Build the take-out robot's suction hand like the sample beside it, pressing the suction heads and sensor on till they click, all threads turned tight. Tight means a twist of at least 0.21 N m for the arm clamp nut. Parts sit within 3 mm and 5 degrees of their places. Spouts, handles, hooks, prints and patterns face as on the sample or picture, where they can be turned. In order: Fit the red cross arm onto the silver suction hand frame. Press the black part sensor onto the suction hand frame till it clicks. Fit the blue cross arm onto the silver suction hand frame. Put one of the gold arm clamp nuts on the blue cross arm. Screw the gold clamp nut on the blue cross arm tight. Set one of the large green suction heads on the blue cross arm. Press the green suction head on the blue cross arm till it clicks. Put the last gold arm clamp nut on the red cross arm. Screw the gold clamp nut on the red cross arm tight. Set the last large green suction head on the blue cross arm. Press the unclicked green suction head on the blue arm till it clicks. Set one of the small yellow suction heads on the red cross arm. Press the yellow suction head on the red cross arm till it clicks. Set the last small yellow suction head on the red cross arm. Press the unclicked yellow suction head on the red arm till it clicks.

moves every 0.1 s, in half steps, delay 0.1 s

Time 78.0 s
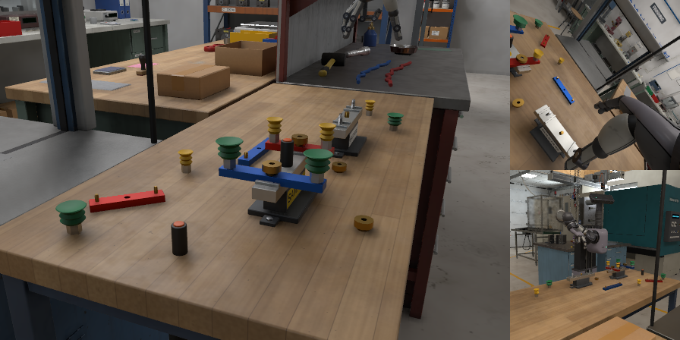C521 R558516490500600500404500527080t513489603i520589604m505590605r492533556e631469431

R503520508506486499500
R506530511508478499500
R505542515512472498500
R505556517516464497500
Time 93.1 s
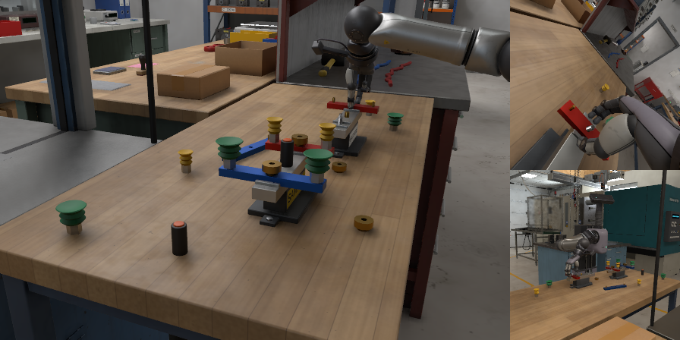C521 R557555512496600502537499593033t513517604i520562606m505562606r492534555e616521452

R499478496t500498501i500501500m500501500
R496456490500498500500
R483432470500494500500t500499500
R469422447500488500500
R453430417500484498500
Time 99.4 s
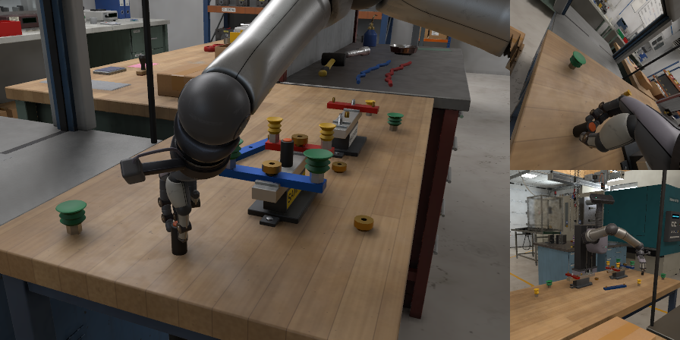C521 R478567384500600500456500590014t512525605i521551605m505551605r492534555e534490414

Rt503524489i497487495m500489494
hold
Rt503524490i497486495m499487494r500500498
Rr500500498
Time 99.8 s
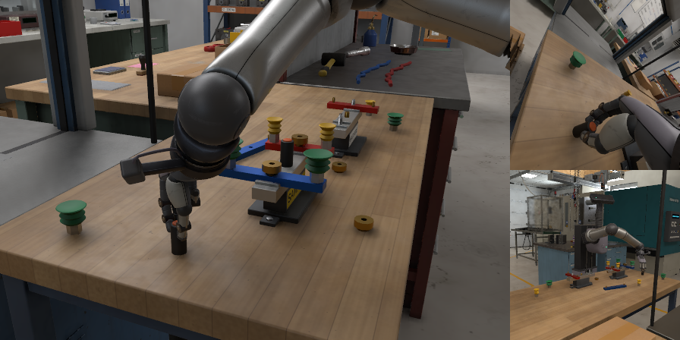C521 R478567384500600500456500590012t513526604i520551605m506551605r492534552e534490414

Rr500500498
R502496498
R502478498r500500498
R502456500
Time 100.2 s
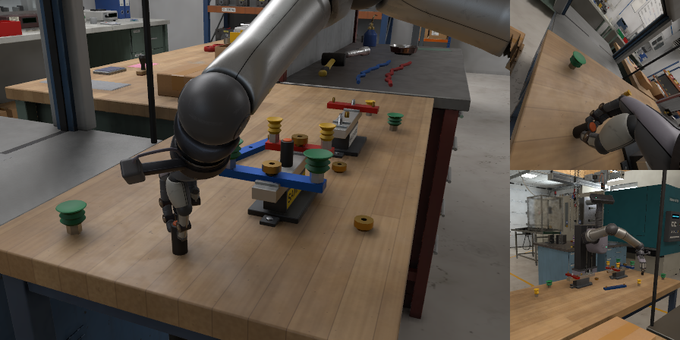C521 R478566384500600500456500590012t513526604i520551606m505550605r492534550e534490414

R502422500500502500500
R505396503500506500500r500501498
R510376510500508500500
R518368521500510500500
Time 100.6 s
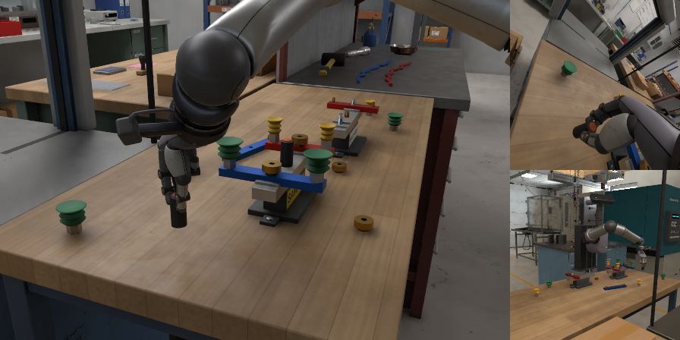C521 R478550385500600500459500591012t513526604i520551606m505550605r492535548e537483415

R531374541500512500500
R545386561500512500500t502524491r500501499
R559410583500512500500e573468571
R568436600500512500500
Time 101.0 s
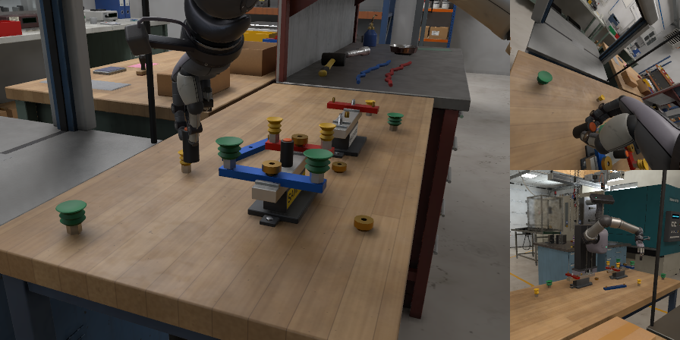C521 R485533396500600500465500594012t512526604i520551606m505550605r492536547e547474422

R576464611500512498500
R578484614500512498500
R581498616502512498500
R581506616502512500500
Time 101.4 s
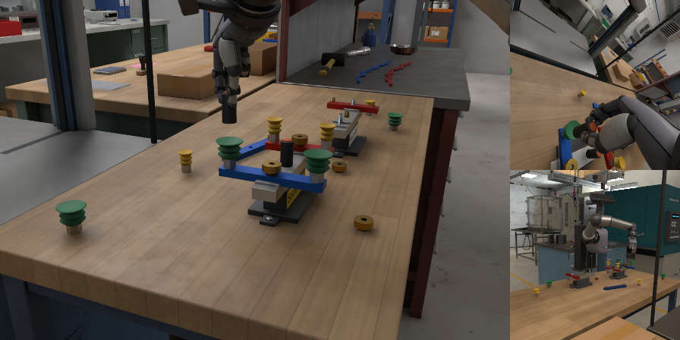C521 R496530412500600500470500596012t512526604i520551606m505550605r492536547e562474436

R581510616502512500500
R581510616500512500500
R581510616500512500500
R581510616500512500500
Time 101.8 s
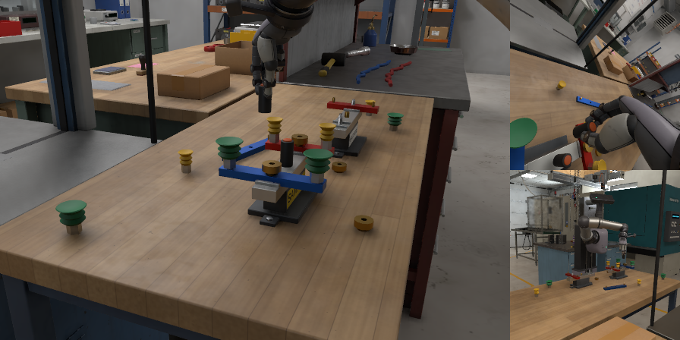C521 R508531432500600500477500597012t512526604i520551606m505550605r492536547e579481448

R581512616500512500500
R581512616502512498500
R581512616502512498500
R581510616502512498500
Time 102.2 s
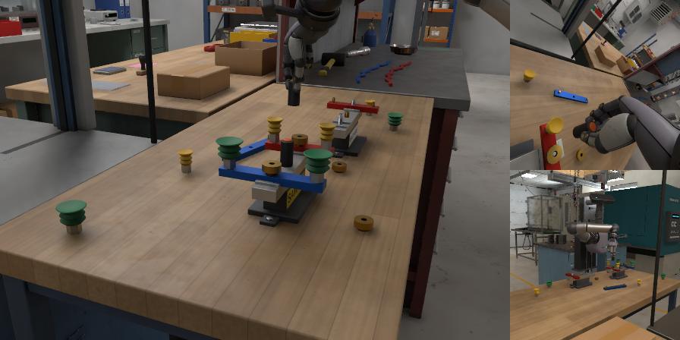C521 R521533451500600500483500599012t512526604i520551606m505550605r492536547e596493454

R581510616500512500500
R581512616500512500500
R581514616500512500500
R579514616502512500500
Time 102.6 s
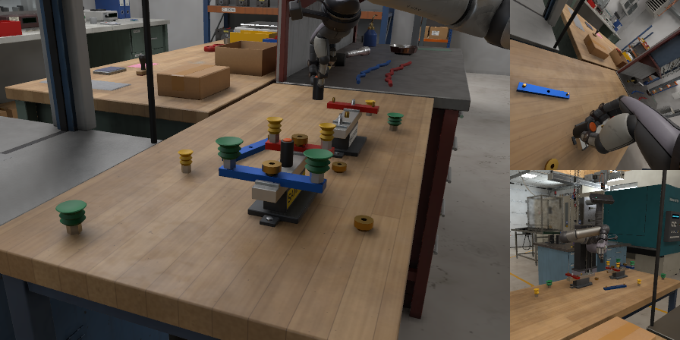C521 R535535472499600499490501600012t512526604i520551606m505550605r492536547e609511455

R579518616502512498500
R578522612502512498500e543560480
R570530600e539550479
R559534583502506500500
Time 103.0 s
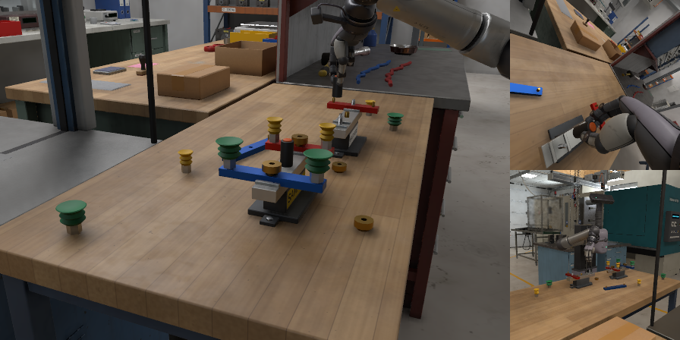C521 R545538488500600499495501600012t512526604i520551606m505550605r492536547e616522452

R540538558
R525538536
R511528516
hold
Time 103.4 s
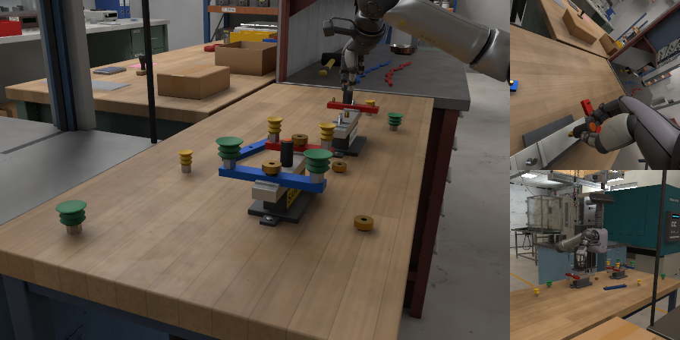C521 R551544496500600500497500600012t512526604i520551606m505550605r492536547e620526450

hold
R500500498
hold
hold
R500498498
hold
hold
R497498496
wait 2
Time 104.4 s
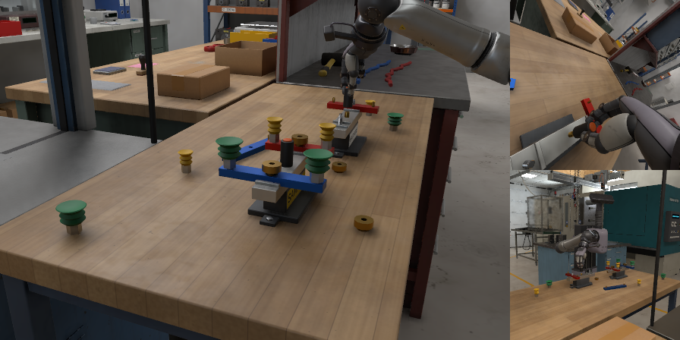C521 R551545496500600500497500600012t512526604i520551606m505550605r492536547e620526449

hold
hold
R500502498502500500500
R501504496504500499500
R501508496
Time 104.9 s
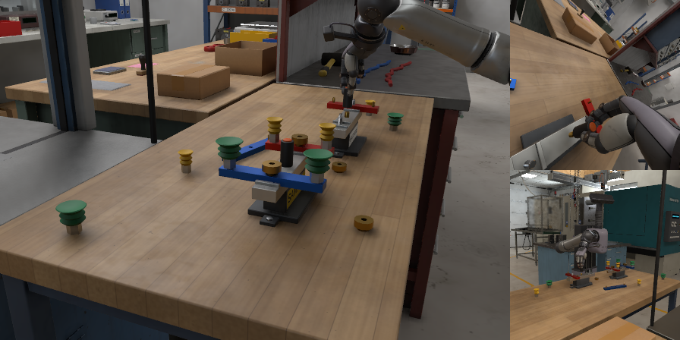C521 R551545496500600501497499600012t512526604i520551606m505550605r492536547e620527449

R499508496504500501500
R500510498
R500510498
R500510498
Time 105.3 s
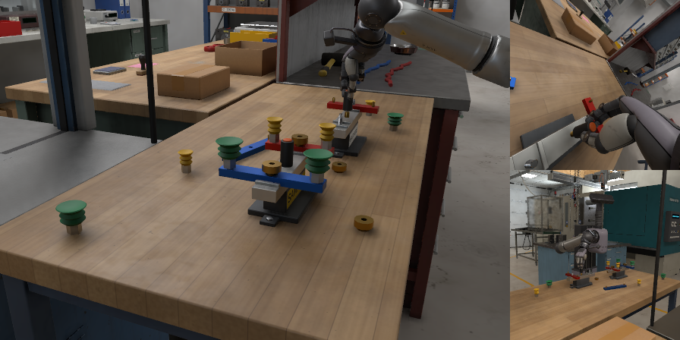C521 R551547496499600503497497600012t512526604i520551606m505550605r492536547e621528449

R499510496
hold
hold
hold
